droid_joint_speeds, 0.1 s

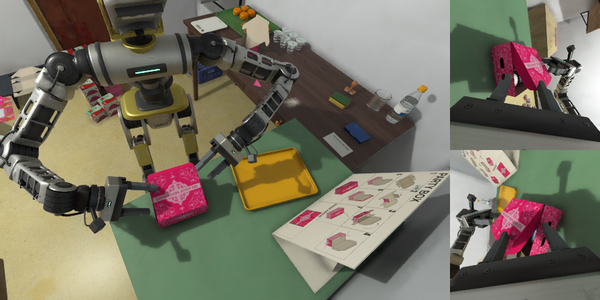R joints 40 46 -38 105 103 -64 11, 446 -89 944, 10 86 -51, 47 -49 -73, 70. L joints 52 66 -62 122 103 -34 31, 413 93 956, 28 -84 -46, -26 -53 80, 54. Torso joints 377. Base. Camera 735 -5 1570, -51 25 -82, 34 94 7

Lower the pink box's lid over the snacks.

[0.51, -0.37, -0.24, -0.68, 0.06, -0.74, -0.52, 0.36, -0.02, 0.05, 0.11, -0.10, 0.39, -0.30, -0.34, 0.51, 0.000, 0.000, 0.000, 0.00]
